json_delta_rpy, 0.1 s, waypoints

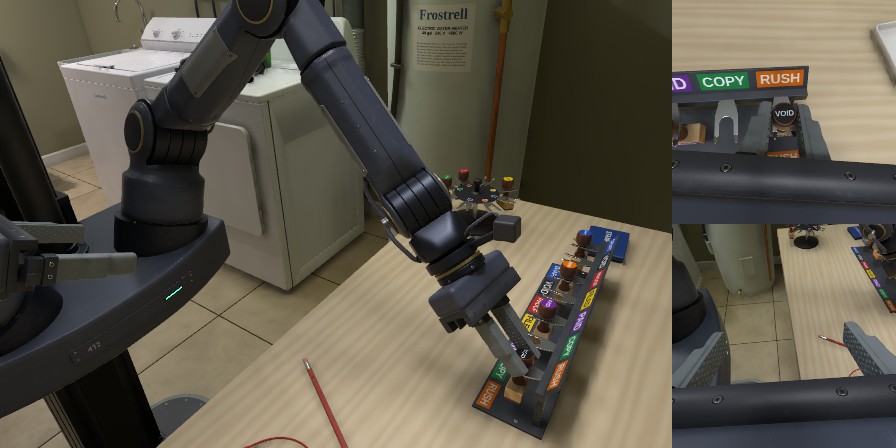R 294 -79 267, 12 88 -45, 99 -11 5, 110. L 691 168 88, 70 -14 -70, -21 -98 -1, 22. Camera 745 -271 512, -50 71 -49, 83 55 -6

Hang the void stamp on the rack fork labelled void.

{"right": {"position": {"x": -0.8, "y": -0.2, "z": 0.3}, "rotation": {"roll": 0.0, "pitch": -0.1, "yaw": 0.0}}, "left": {"position": {"x": -11.1, "y": 0.3, "z": 5.2}, "rotation": {"roll": -0.2, "pitch": -0.3, "yaw": 0.2}, "grip": 0.00}}
